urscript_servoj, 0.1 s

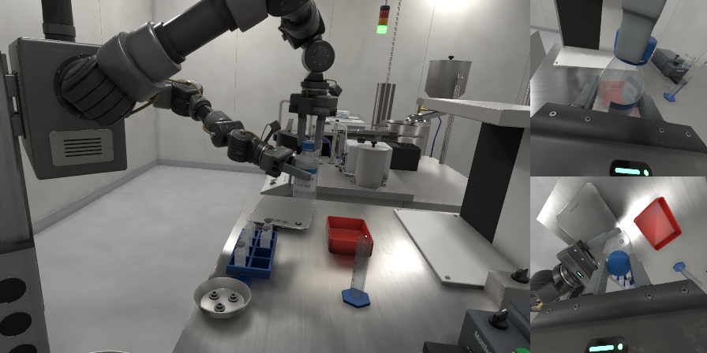R joints -45 144 46 97 -72 32 127, 531 -361 234, 0 0 -100, 27 -96 0, 36. L joints 86 -21 -113 71 6 -30 -79, 534 -369 156, 47 -85 -21, -88 -48 0, 59. Torso joints 761. Camera -88 -947 387, 61 74 -28, 78 -62 6
servoj([-0.7917, 2.5049, 0.7958, 1.6986, -1.2492, 0.5614, 2.2081]) # right
rq_move(171) # right
servoj([1.4956, -0.3580, -1.9780, 1.2350, 0.0998, -0.5235, -1.3769]) # left
rq_move(117) # left
set_torso([0.761])

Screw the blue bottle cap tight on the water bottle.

servoj([-0.7997, 2.4995, 0.8140, 1.6945, -1.2666, 0.5584, 2.4285]) # right
rq_move(255) # right
servoj([1.4947, -0.3621, -1.9744, 1.2331, 0.0907, -0.5369, -1.3728]) # left
rq_move(128) # left
